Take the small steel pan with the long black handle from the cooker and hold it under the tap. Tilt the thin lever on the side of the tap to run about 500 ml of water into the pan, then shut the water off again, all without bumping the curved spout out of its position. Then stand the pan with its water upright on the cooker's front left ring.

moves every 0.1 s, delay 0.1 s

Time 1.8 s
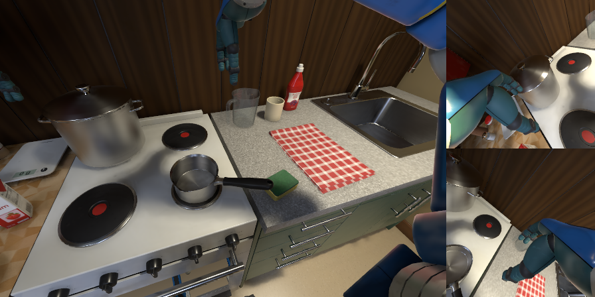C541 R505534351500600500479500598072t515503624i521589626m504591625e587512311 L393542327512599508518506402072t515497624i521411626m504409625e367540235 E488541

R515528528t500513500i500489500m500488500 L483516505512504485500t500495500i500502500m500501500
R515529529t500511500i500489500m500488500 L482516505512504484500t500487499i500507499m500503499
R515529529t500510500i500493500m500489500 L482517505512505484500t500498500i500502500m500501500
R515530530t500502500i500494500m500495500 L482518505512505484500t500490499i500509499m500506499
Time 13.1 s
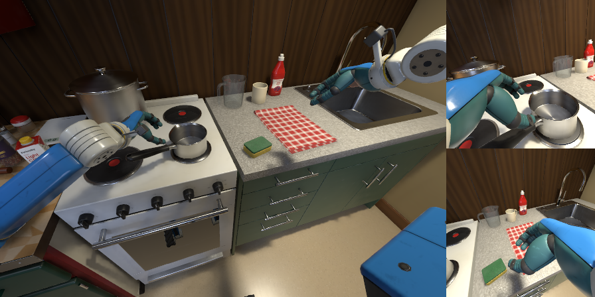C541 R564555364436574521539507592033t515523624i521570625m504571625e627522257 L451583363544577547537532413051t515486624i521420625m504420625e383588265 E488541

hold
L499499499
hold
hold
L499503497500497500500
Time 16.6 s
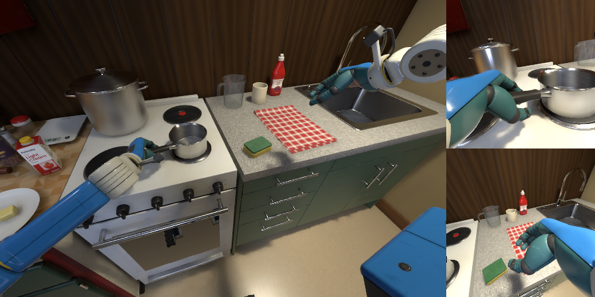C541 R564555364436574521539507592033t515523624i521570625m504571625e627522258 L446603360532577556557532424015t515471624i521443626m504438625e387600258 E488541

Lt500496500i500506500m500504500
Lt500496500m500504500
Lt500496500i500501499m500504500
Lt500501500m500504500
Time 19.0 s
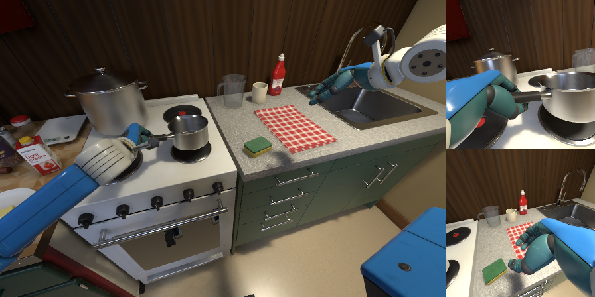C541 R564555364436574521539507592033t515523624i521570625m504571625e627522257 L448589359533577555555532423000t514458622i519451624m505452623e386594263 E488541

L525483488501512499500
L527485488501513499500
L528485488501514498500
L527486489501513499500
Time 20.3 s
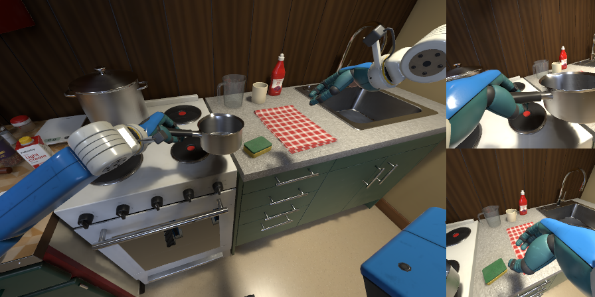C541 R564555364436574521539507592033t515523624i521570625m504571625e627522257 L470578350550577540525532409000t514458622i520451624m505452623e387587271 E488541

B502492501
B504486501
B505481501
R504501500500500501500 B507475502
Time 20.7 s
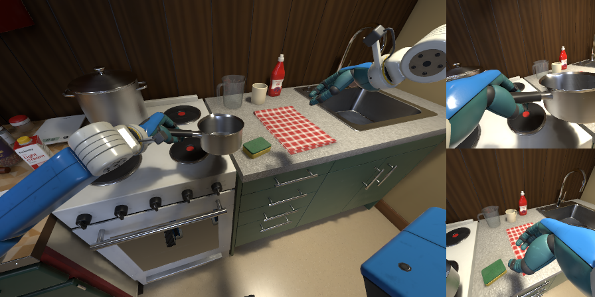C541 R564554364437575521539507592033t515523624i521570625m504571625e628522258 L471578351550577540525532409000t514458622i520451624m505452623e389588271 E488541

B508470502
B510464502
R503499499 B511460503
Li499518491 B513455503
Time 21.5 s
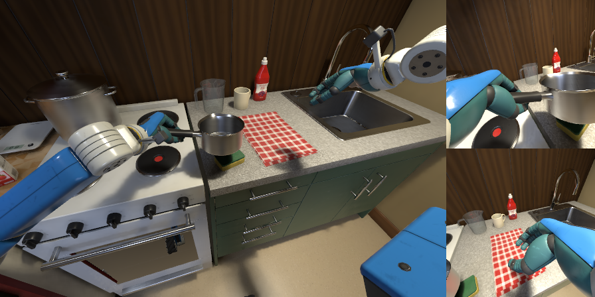C541 R564555364436574521539507592033t515523624i521570625m504571625e628522258 L471578351550577540525532409000t514458622i521451624m505452623e388588271 E488541

B517437504
Lt506481492 B518435504
B519431505
B520429505
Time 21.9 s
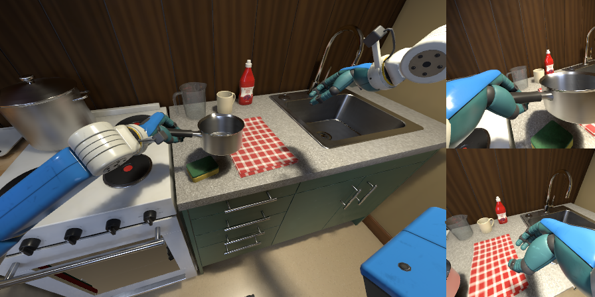C541 R564555364436574521539507592033t515523624i521570625m504571625e627522257 L470578350550577540525532409000t514458622i521451624m505452623e388588271 E488541

B520428505
B520428505
B520428505
B521427504
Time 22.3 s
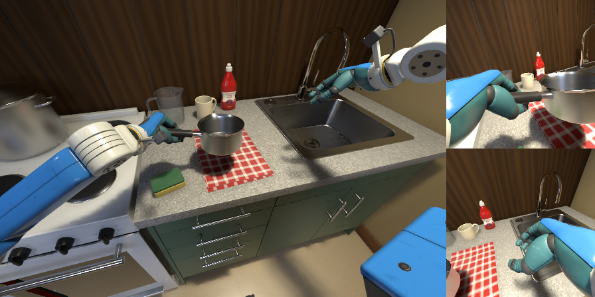C541 R564555364436574521539507592033t515523624i521570625m504571625e627522257 L470578350550577540525532409000t514458622i521451624m505452622e387588271 E488541

B521428504
B520428505
B519430505
B519432504
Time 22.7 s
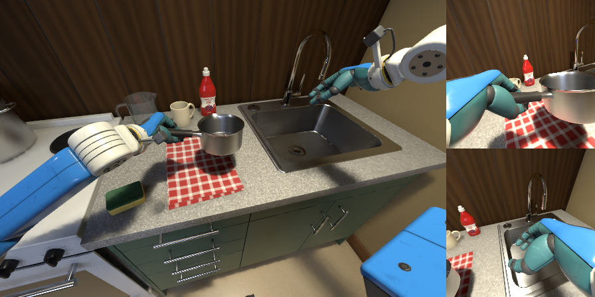C541 R564555364436574521539507592033t515523624i521570625m504571625e627522257 L470578350550577540525532409000t514458622i521451624m505452622e387588271 E488541

B518435504
B517438504
B517440504
B516445504
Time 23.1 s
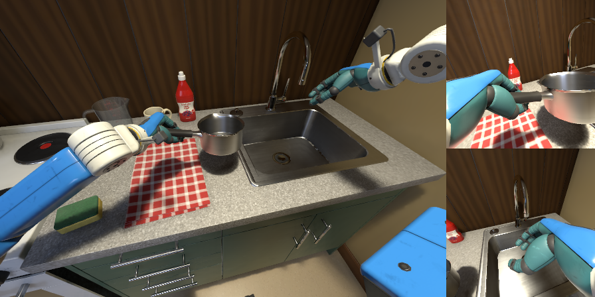C541 R564555364436574521539507592033t515523624i521570625m504571625e626522257 L470578350549577540525532409000t514458622i521451624m505452622e387588271 E488541

Lt506481492 B514448504
B513452503
B512458503
B511462502
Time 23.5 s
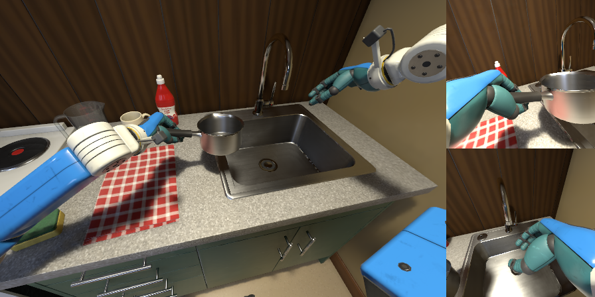C541 R563555363436574521539507592033t515523624i521570625m504571625e626522257 L470578350549577540525532409000t514458622i521451624m505452622e386588270 E488541

B509467502
Li498518490 B508472502
B506478502
B505483501
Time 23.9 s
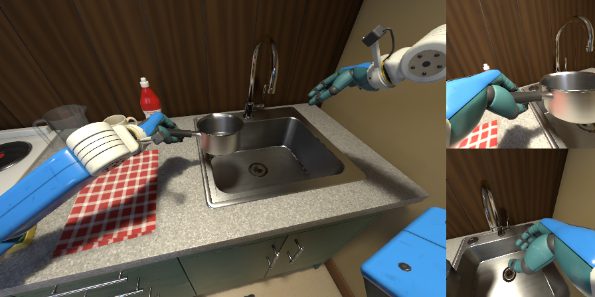C541 R563555363436574521539507592033t515523624i521570625m504571625e625522257 L469578350549577540525532409000t514458622i521451624m505452622e386588270 E488541

Li498518491 B503489500
Lt507481492 B501494500
hold
hold
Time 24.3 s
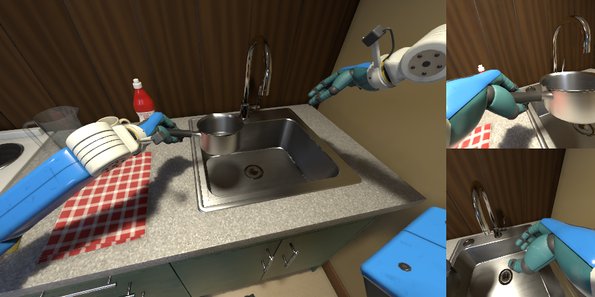C541 R563555363436574521539507592033t515523624i521570625m504571625e625522257 L469578350549577540525532409000t514458622i521451624m505452622e386588270 E488541

hold
hold
hold
hold
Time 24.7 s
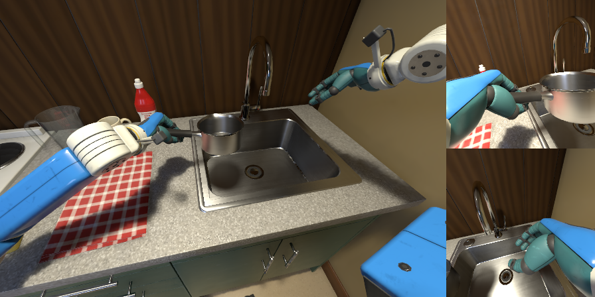C541 R564555364436574521539507592033t515523624i521570625m504571625e627522257 L470578350550577540525532409000t514459622i520451625m505453622e387588271 E488541

hold
hold
hold
R499499504 L502498500501499499500
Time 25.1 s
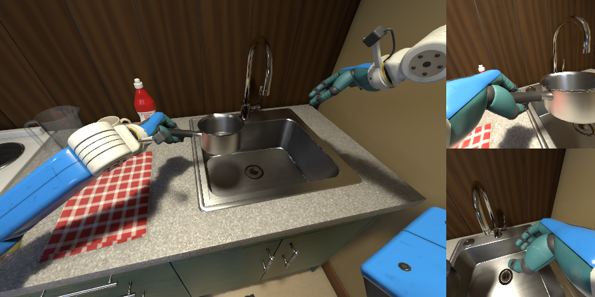C541 R564555364436574521539507592033t515523624i521570625m504571625e627522257 L470578350550577540525532409000t514459622i520451625m505453622e387588271 E488541

R499501512501500502500 L506500502
R499505524502500504500 L513502506502497499500
R499508534502501505500 L519504509503495498500
R498510545503501506500 L525506513504494498500
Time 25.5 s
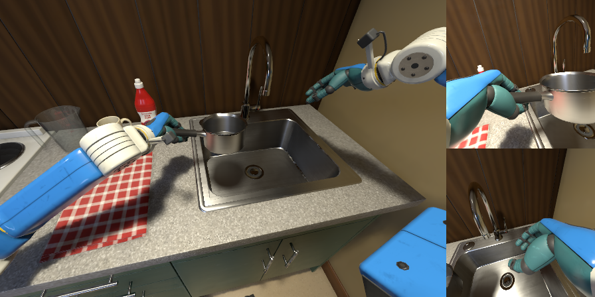C541 R564556371434571522539507592033t515523624i521570625m504571625e627524262 L474579353548576543528533410000t514459622i520451625m505453622e390589273 E488541

R499511552503501507500 L528507516504494499500
R499512555504501507500 L531506518504494499500
R498511555504501507500 L531505520503495498500i499519490e532504521
R497511555504501507500 L530504522
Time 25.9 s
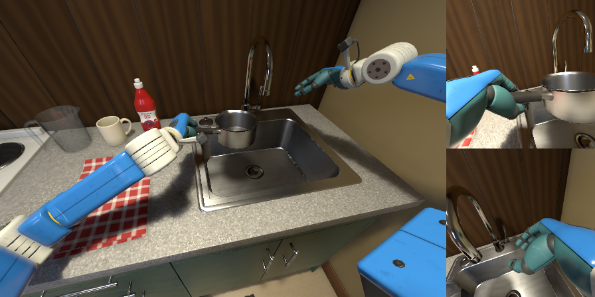C541 R563561391428564525539508592033t515523624i521570625m504571625e625533279 L485583360545574550535537414000t514459622i520451625m505453622e402593281 E488541

R497511555504501507500 L528503524502499499500
R497511556504502507500 L528502525
R497510555504502507500 L527501525
R495511554504502507500 L525501522i499519490
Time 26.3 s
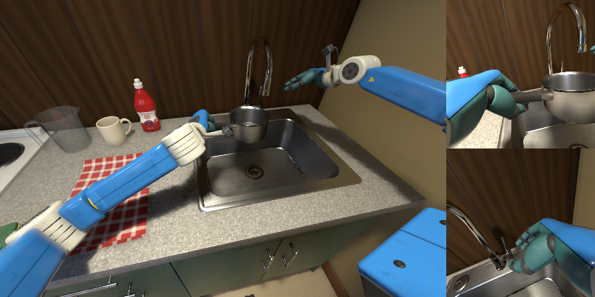C541 R562567414422556528539508592033t515523624i521570625m504571625e618545296 L497585370544574552536538415000t514459622i520451624m505453622e414593289 E488541

R491513550504501507500 L520500518e521494512
R481515541503501505500 L513499512
R472517532503501503500 L508498507
R468515521 L503497502
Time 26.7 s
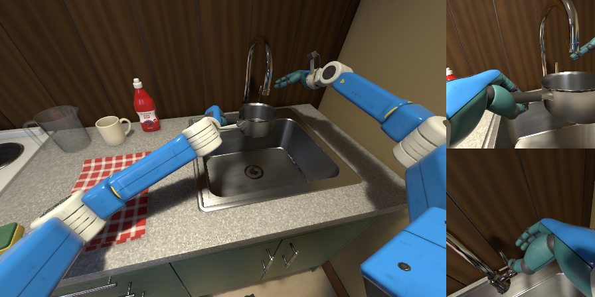C541 R557573433418548530539508592033t515523624i521570625m504571625e602556312 L505587377544574552536538415000t514459622i520451624m505453622e422590293 E488541

R471513513
R476508507
R481507504
R485505503
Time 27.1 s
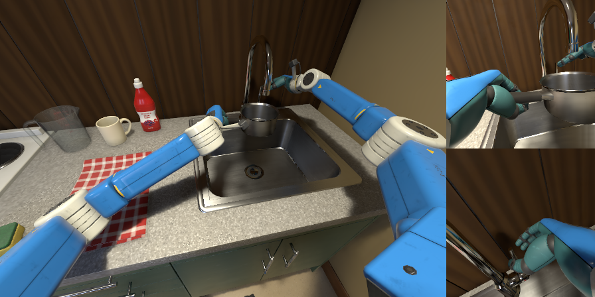C541 R546579439417547531539507592033t515523624i521570625m504571625e592560319 L506586378544573552536538415000t514459622i520451624m505453622e424590294 E488541

R488504502
R492501501
Lt507481493
hold
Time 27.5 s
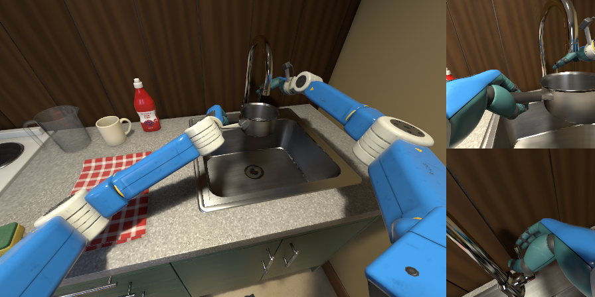C541 R543581441418547532539507592033t515523624i521570625m504571625e589561320 L506586378544573552536538415000t514459622i520451624m505453622e424590294 E488541

hold
Lt507480492i498519490
hold
R499497497 Li498520490
R500497496 L499496497
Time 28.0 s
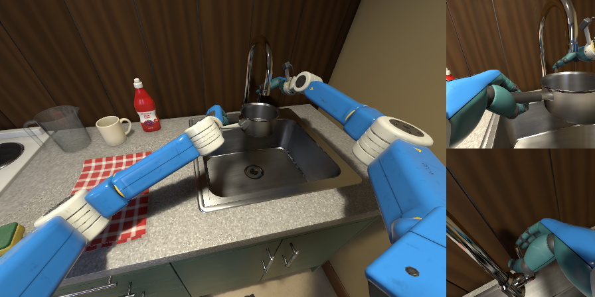C541 R543581441418547532539507592033t515523624i521570625m504571625e588561321 L506586378544573552536538415000t514459623i521452624m505453622e424590294 E488541

hold
hold
hold
Rt500504500i500496500m500496500
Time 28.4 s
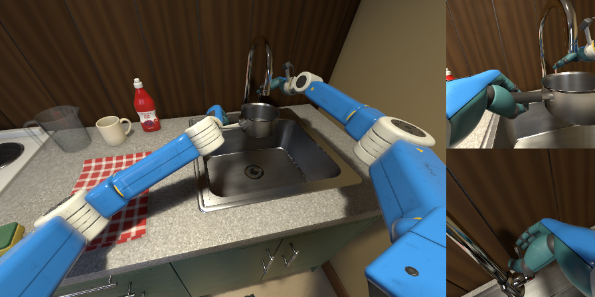C541 R543581441418547532539507592033t515523624i521570625m504571625e589561320 L506586378544573552536538415000t515459623i521452625m505453622e424590294 E488541

hold
Ri500496500m500496500
Rt500503500i500496500m500496500
Rt500503500i500496500m500496500
Rt500503500i500496500m500496500
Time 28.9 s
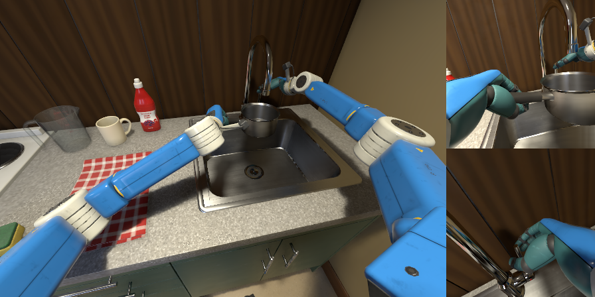C541 R543581441418547532539507592024t515527624i521566625m504567625e589561320 L506586378544573552536538415000t515459623i521452625m505453622e424590294 E488541

Rt500503500i500496500m500496500
Rt500503500i500496500m500496500
Rt500503500i500496500m500496500
Rt500498500i500496500m500496500
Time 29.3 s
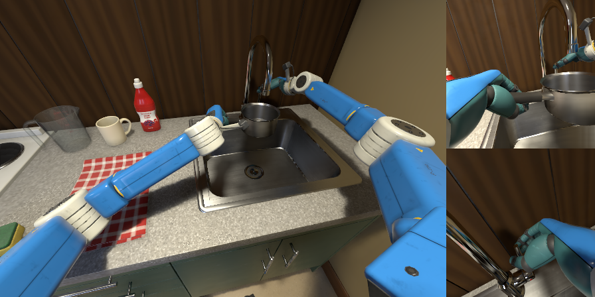C541 R543581441418547532539507592016t515530624i521561625m504562625e589561320 L506586378544573552536538415000t515459623i521452625m505453622e424590294 E488541

Ri500496500m500501500
Ri500496500
Rt500499500i500495500 L499497498
R498497497t500503499i500498499m500498499 Lt508480492i498521489
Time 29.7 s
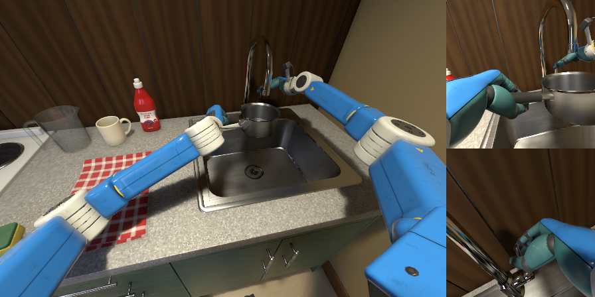C541 R543581441418547532539507592015t515529624i521557626m504561625e589561320 L506586378544573552536538415000t515459623i521452625m505453622e424590294 E488541

Rt501511497i500494497m500495498
Rt502520494i499489494m500492497
Rt502523492i499485493m500491497
hold
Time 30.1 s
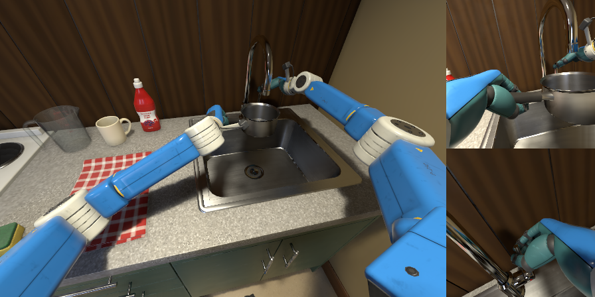C541 R543581441418547532539507592005t516537622i521554624m504560624e589561320 L506586378544574552536538415000t515459623i520451625m505453622e424590294 E488541

Rm501492497
Rm501491497
Rm501491496
Rt501516494i498487495m500490496
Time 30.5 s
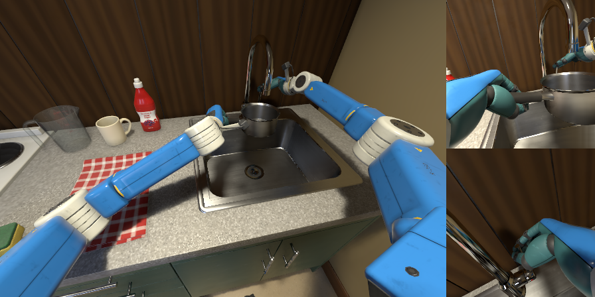C541 R542581441418547532539507592001t516540622i522552623m504559625e589561320 L506586378544573552536538415000t515459623i520451625m505453622e424590294 E488541

Rm500489496
hold
R502497495
R502497493501500500500
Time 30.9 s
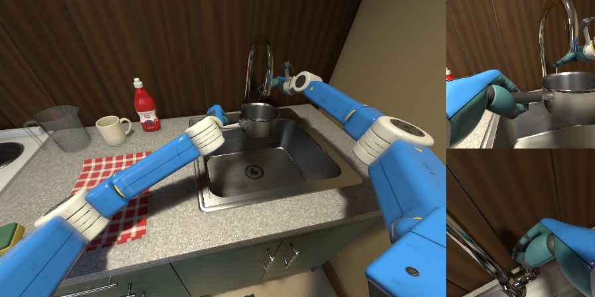C541 R542581441418547532539507592000t516540622i520551624m504558625e589561320 L506586378544573552536538415000t515459623i520451625m505453622e424590294 E488541

R503498489503501501500
R504499484505501501500e519500489
R506501479506500501500t502517493i500487495m500488495
R507504475507500501500
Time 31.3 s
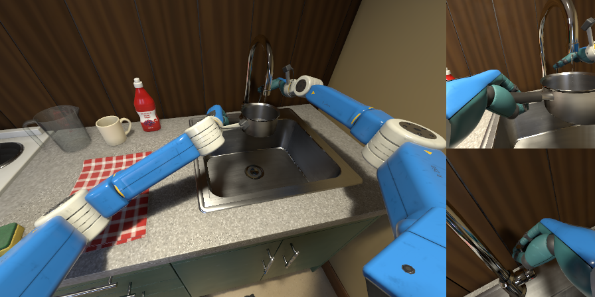C541 R543581438417544535540502592000t515541622i520550624m504558626e593561318 L506586378544573552536538415000t515459623i520451625m505453622e424590294 E488541

R507506475507500501500
R507509476506500501500
R506509481504500501500
R504509485503500501500
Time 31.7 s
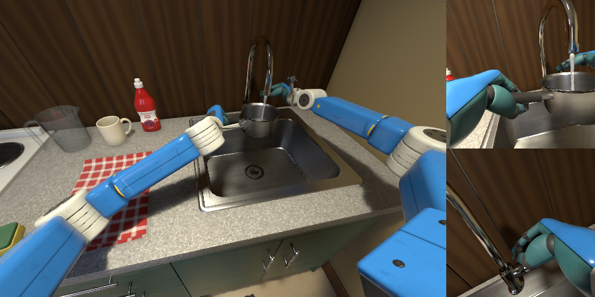C541 R544583431416539539539494592000t514540622i522547623m503561627e602561312 L506586378544573552536538415000t515459623i520451625m505453622e424590294 E488541

R504507489i498491495m501484492
hold
hold
hold
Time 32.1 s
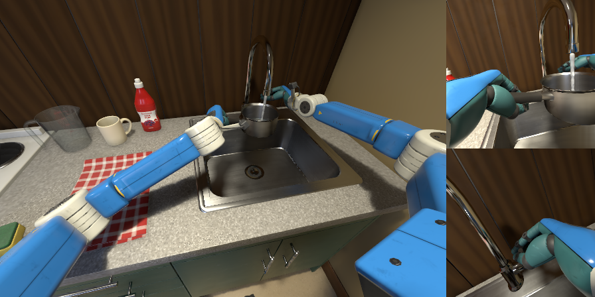C541 R545584429416537540539491591000t513539622i522545622m503561627e605562310 L506586378544573552536538415000t515459623i520451625m505453622e425590294 E488541

hold
R503504495
Rt506517493
hold
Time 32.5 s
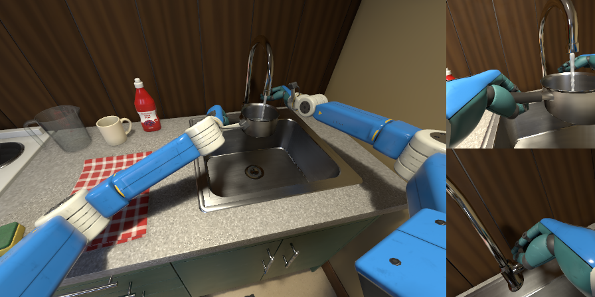C541 R545584429416537540539491591000t513539622i522545622m503561627e605562310 L506586378544574552536538415000t515459623i520451625m505453622e425590294 E488541

hold
hold
hold
hold
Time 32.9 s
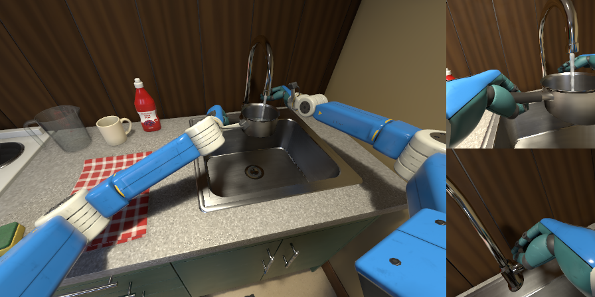C541 R545584429416537540539491591000t513539622i522545622m503561627e605562310 L506586378544574552536538415000t515459623i520451625m505453622e425590294 E488541

hold
Rt507517493 L500496498501500498500
hold
hold
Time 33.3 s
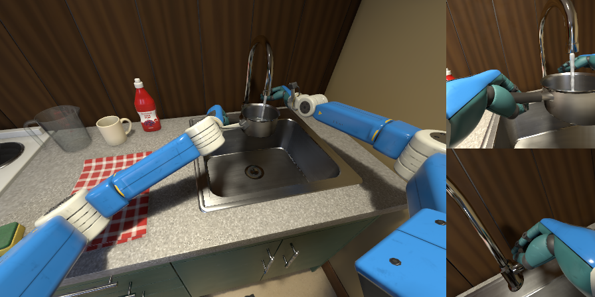C541 R545584429416537540539491591000t513539622i522545622m503561627e605562310 L506586378544573552536538415000t515459623i520451625m505453622e425590294 E488541

hold
hold
hold
hold
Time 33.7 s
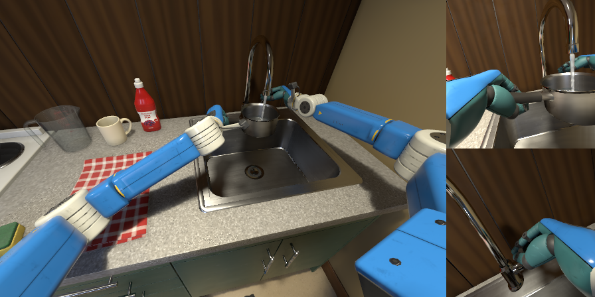C541 R545584429416537540539491591000t513539622i522545622m503561627e605562310 L506586378544573552536538415000t515459623i520451625m505453622e425590294 E488541

hold
hold
Rt508517493i498493496m502483491
hold
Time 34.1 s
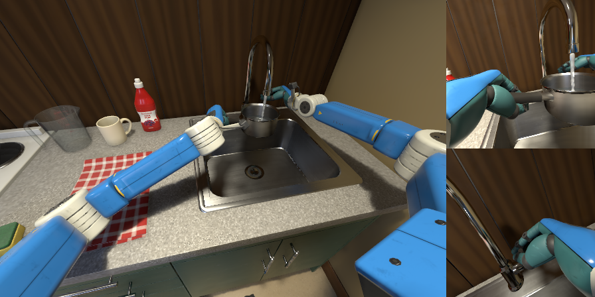C541 R545584429416537540539491591000t513539622i522545622m503561627e605562310 L506586378544573552536538415000t515459623i520451625m505453622e425590294 E488541

hold
hold
Rm499483491
hold
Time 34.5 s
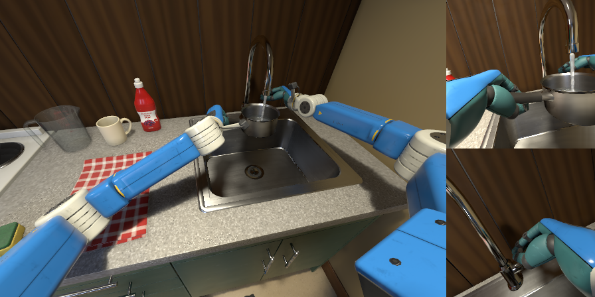C541 R545584429416537540539491592000t514539622i521545622m506561626e605562310 L506586378544573552536538415000t515459623i520452625m505453622e425590294 E488541

hold
Rt508517493m499482491
hold
hold
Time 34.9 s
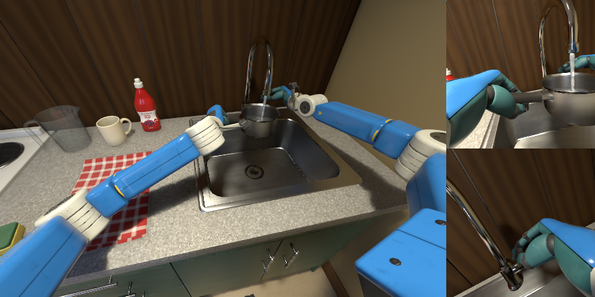C541 R545584429416537540539491592000t514539622i521545622m506560626e605562310 L506586378544574552536538415000t515459623i520452625m505453622e425590294 E488541

hold
hold
Rt509517493
hold
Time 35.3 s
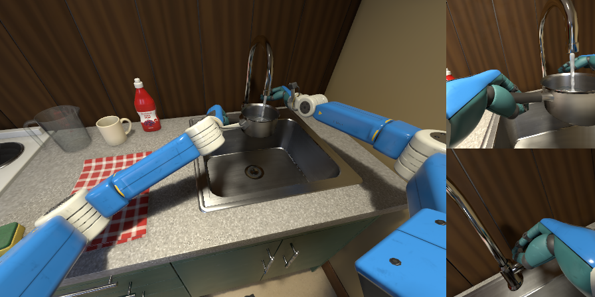C541 R545584429416537540539491592000t514539622i521545622m506560626e605562310 L506586378544574552536538415000t514459623i520452625m505453622e425590294 E488541

hold
hold
hold
hold
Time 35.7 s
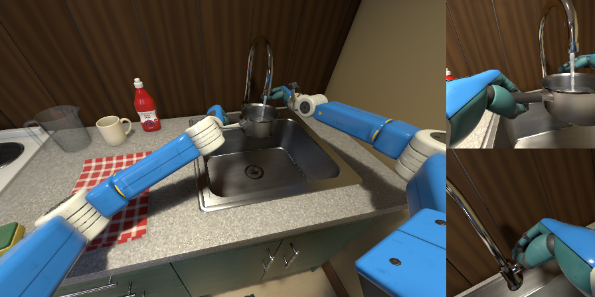C541 R545584429416537540539491592000t515539623i521546622m506560626e605562310 L506586378544574552536538415000t514459623i520452625m505453622e425590294 E488541

Rt510517493
hold
hold
Lt509481492i498521488
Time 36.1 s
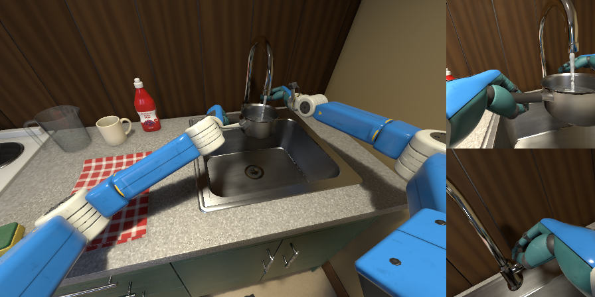C541 R545584429416537540539491592000t515539623i521546622m506560626e605562310 L506586378544574552536538415000t514460623i520452625m505453622e425590294 E488541

hold
hold
hold
Rt511517493
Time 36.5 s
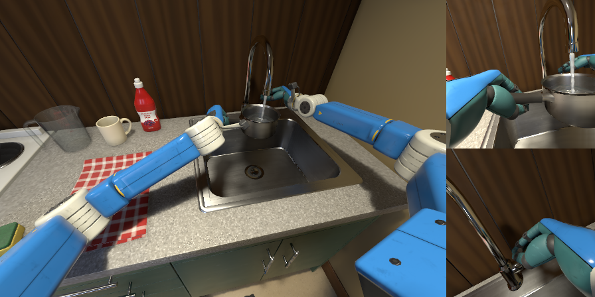C541 R545584429416537540539491592000t515539623i521546622m506560626e605562310 L506586378544574552536538415000t514460623i521453624m505453622e425590294 E488541

hold
hold
hold
hold
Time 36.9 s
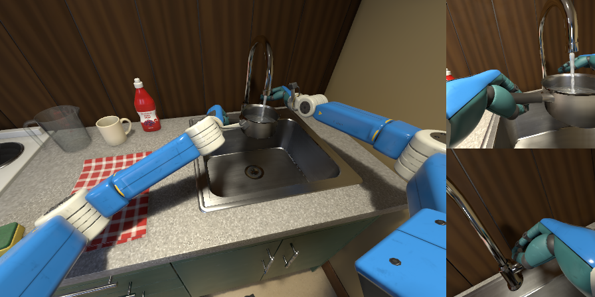C541 R545585429416537540539491592000t516539623i521546623m506560626e605562310 L506586378543574552536538415000t514460623i521453624m505453622e425590294 E488541

hold
hold
hold
hold
